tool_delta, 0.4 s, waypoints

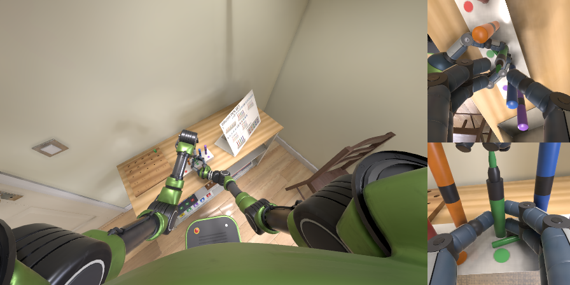R -125 875 425, -59 11 80, 81 0 59, 8, tips 0 -13 144, 12 12 146, -12 12 146. L -127 793 431, 1 99 -11, -14 11 98, 19, tips 0 18 144, 12 -17 146, -12 -18 146. Base. Camera 939, 0 84 54, 100 0 0

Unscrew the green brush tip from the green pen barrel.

R500500500500500500492t500523488i500479490m500480490 L500504537499502509502t500502501i500499501m500500501 B500500500
